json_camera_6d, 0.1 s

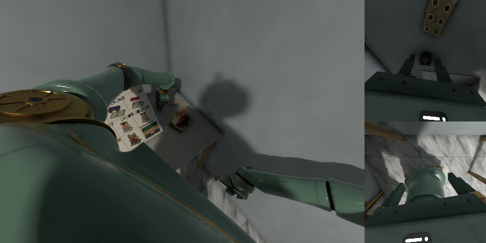R 224 326 603, 0 58 81, 77 53 -37, 110. L -158 -106 819, -35 61 71, 39 78 -48, 51. Base. Head 40 54. Camera 1389, 0 -58 -81
{"right": {"position": [0.224, 0.326, 0.603], "rotation": [0.644, -0.621, 0.447, 0.765, 0.525, -0.373], "gripper": 0.110}, "left": {"position": [-0.158, -0.106, 0.819], "rotation": [0.851, -0.107, 0.514, 0.390, 0.784, -0.483], "gripper": 0.051}, "base": [0.000, 0.000, 0.000], "head": [0.699, 0.951]}

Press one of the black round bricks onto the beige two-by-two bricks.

{"right": {"position": [0.224, 0.326, 0.603], "rotation": [0.644, -0.621, 0.447, 0.765, 0.525, -0.373], "gripper": 0.110}, "left": {"position": [-0.158, -0.105, 0.819], "rotation": [0.850, -0.107, 0.516, 0.392, 0.783, -0.483], "gripper": 0.051}, "base": [0.000, 0.000, 0.000], "head": [0.698, 0.951]}
